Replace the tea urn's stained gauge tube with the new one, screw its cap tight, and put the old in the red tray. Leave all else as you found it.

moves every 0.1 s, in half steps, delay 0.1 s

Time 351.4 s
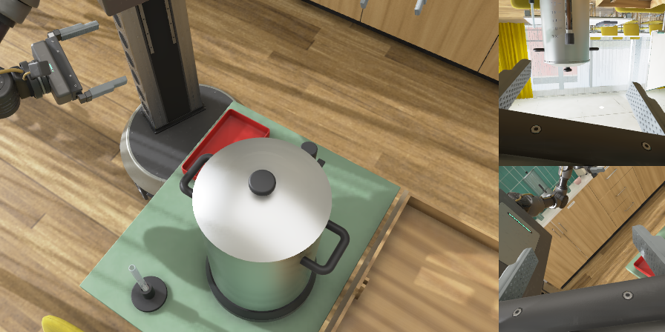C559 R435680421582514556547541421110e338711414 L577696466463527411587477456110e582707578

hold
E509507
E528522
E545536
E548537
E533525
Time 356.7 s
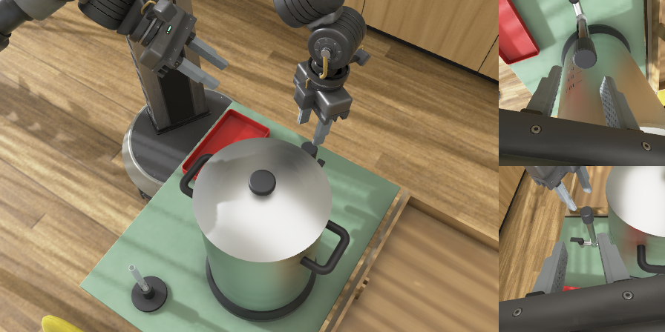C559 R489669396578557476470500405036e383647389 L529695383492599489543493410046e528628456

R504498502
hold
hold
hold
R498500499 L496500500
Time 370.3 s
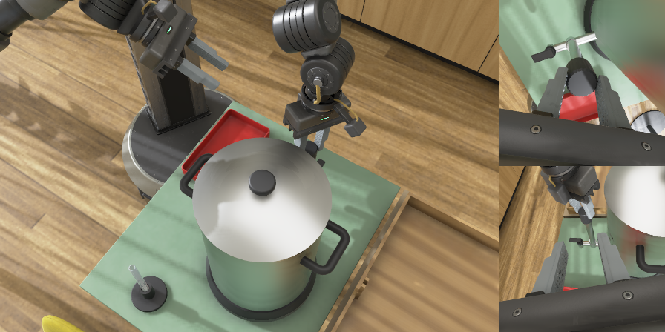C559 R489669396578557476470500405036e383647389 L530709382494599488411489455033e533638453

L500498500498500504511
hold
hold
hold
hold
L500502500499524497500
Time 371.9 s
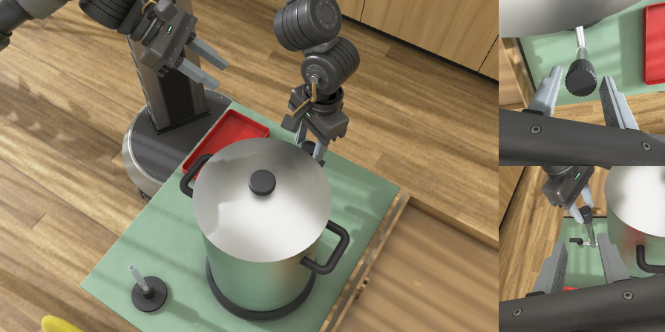C559 R489669396578557476470500405036e383647388 L530709383492599489452506587044e533631456

L500498500493608488500e496500498
L499500502493606488500e501506498
L500500500490606489500e503504499
L500500500491606487500e500500500
L502498501491606487500
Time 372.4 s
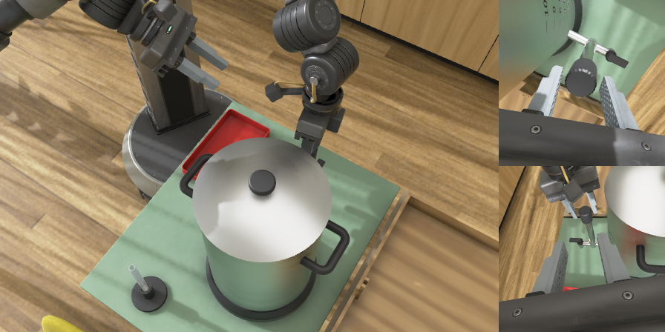C559 R489669396578557476470500405036e383647389 L530709383492599489553513584044e533632456

L500500500493608488500e497498501
L500500500493608488500e498502499
L498500499493606488500e500504500
L500500500491608487500e502500501
L502500501493608488500e500502500
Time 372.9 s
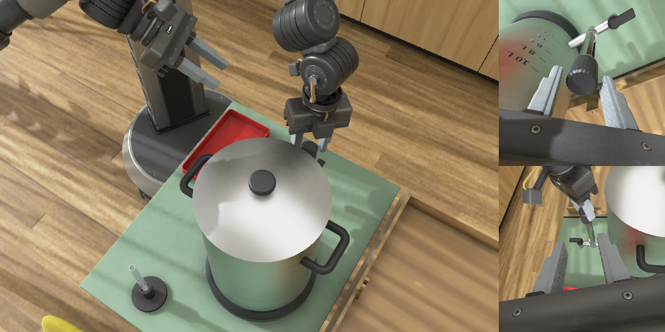C559 R489669396578557476470500405036e383647389 L530709382493599489600508504044e533631456

L502498501493606488500e502500501
L500500500493606488500e504502502
L500500500490606489500
L500500500491606487500e505496504
L500498500493606488500e502502501
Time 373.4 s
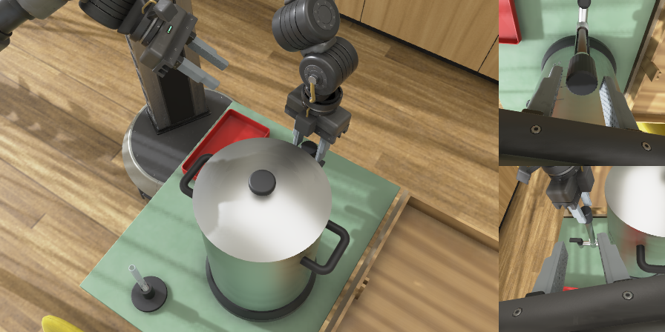C559 R489669396578557476470500405036e383647389 L530709382493599488560495420044e533630456

L500500500494584490500
L500500500497544496500e503502499
hold
L500500500500500500500
hold
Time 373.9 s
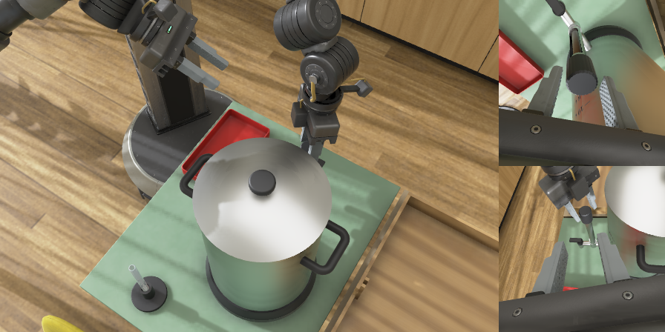C559 R489669396578557476470500405036e383647388 L530709382492599488516490402044e534631456

hold
L499498502500500500460
L499498502500500500460
L500500500500500500460
hold
L500500500500500500465
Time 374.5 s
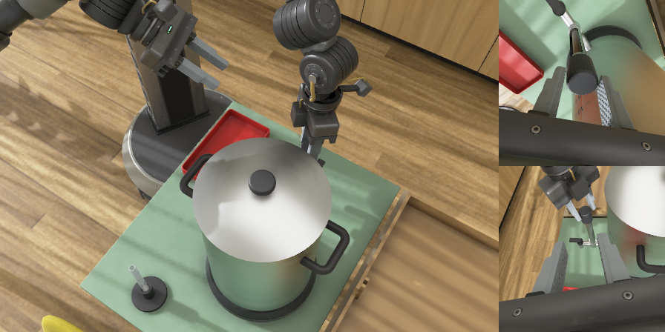C559 R489669396578557476470500405036e383647388 L530708382493599488516489402034e533631456

hold
L500500500500492500500
L500500500503456504500
L500500500506418510500
L500500500507398512500
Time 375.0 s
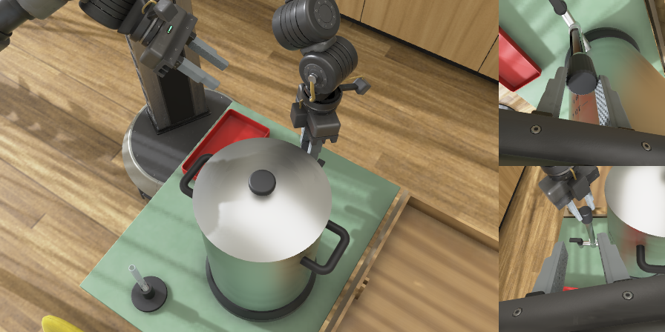C559 R489669396578557476470500405036e383647388 L530708382493599488536491407033e533633455

L500500500509394513500
L500502500509394513500
L499500502509394513500e495518493
L499500502508394515500e501506498
L499500502508394515500e500502500
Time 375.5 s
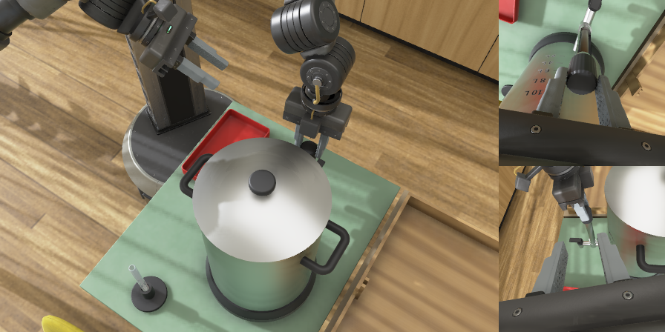C559 R489669396578557476470500405036e383647388 L530708382494599489594502466033e532637453

L499500502508394515500e500498500
L499498502508394515500e500500500
L499498502508394515500e504500502
L499500502507394514500e506504501
L499500502507394514500e508504502
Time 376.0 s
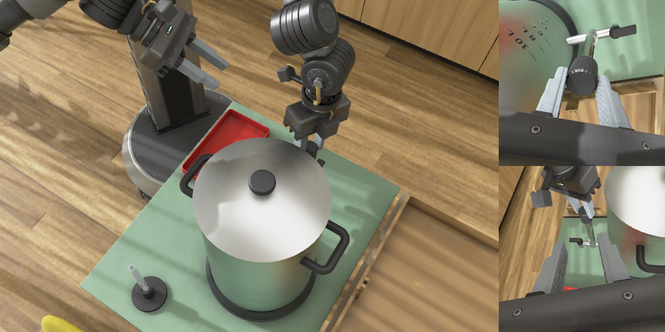C559 R489669396578557476470500405036e383647388 L530708382493599490575512565033e531637453

L500500500506394516500e513498506
L500500500506392516500e513494506
L500500500506392514500
L500500500507394512500e504502500
L500500500509394513500e502498501
